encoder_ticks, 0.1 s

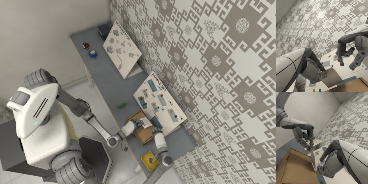R joints 16 40 -28 77 -50 55 81, 573 -180 150, 20 64 -74, 22 71 67, 7, tips 16 34 133, 17 66 135, 6 47 79, -11 44 70. L joints 18 -1 -70 76 -80 -85 105, 529 -99 167, 85 9 -52, -50 -20 -84, 0, tips 17 -40 134, 19 -51 134, 7 -48 68, -11 -47 60. Torso joints 912. Base. Camera 217 -390 1386, 29 37 -88, 87 -48 8
2225,2501,1733,2921,1474,2676,2968,7,16,34,133,17,66,135,6,47,79,-11,44,70,2251,2034,1250,2915,1137,1086,3248,0,17,-40,134,19,-51,134,7,-48,68,-11,-47,60,912,0,0,2048

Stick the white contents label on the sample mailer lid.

2224,2502,1733,2923,1473,2675,2969,7,16,34,135,17,66,136,6,47,81,-11,44,72,2242,2031,1240,2901,1138,1079,3267,0,14,-51,130,20,-43,131,7,-48,69,-11,-46,60,912,0,0,2048
